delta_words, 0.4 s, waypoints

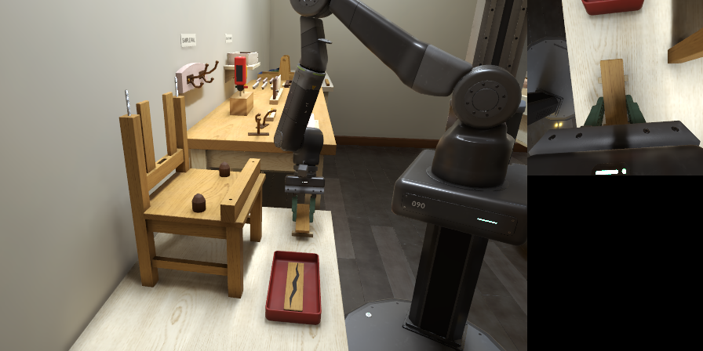R 119 495 931, -3 96 -27, -99 0 12, 37. Base. Camera 531, 0 37 93, 100 -1 0

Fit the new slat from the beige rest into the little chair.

R left 18 up 117 near 32 tipaway 12 ccw 17 tipleft 12 close 17 B500500500
